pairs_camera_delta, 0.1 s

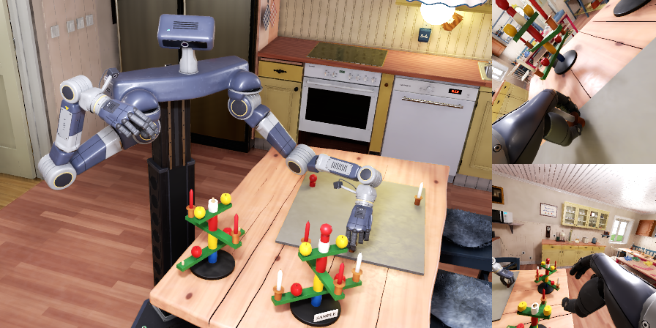R -271 -85 1413, 64 66 40, 54 -1 -84, 46, tips 15 16 125, 23 77 126, 6 78 126, -10 40 66, -21 39 59. L 362 272 1726, 2 90 43, 42 -40 81, 11, tips 16 -36 123, 23 -62 125, 5 -60 124, -9 -40 61, -21 -40 55. Base. Camera 1063, 4 -89 -46

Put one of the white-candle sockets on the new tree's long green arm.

R: position x=+0 y=+0 z=+0 grip=+1 thumb thumb_x=+0 thumb_y=+0 thumb_z=+0 middle middle_x=+0 middle_y=+0 middle_z=+0 ring ring_x=+0 ring_y=+1 ring_z=-1 little little_x=+0 little_y=+1 little_z=-1 | L: position x=+0 y=+0 z=+0 grip=-11 thumb thumb_x=+1 thumb_y=-17 thumb_z=-6 index index_x=-1 index_y=+10 index_z=-3 middle middle_x=+0 middle_y=+9 middle_z=-4 ring ring_x=+0 ring_y=+0 ring_z=-3 little little_x=+0 little_y=+0 little_z=-1 | base forward=+0 left=+0 turn_left=+0.0
